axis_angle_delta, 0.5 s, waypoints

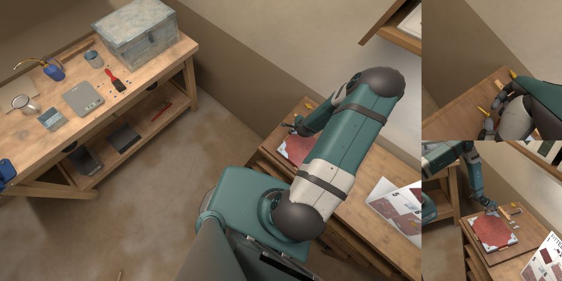R 564 -58 29, 0 1 -100, 99 -15 0, 10, tips 17 29 107, 18 65 108, 6 43 74. Camera -9 196 907, 33 15 -93, 41 -91 0

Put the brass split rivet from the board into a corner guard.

position: 0.3 0.0 -1.1; rotation: -0.71 -0.66 0.25 0.1; gripper: 0.9; thumb: 0.0 0.2 -0.1; index: 0.0 -0.2 0.0; middle: 0.0 0.0 0.0
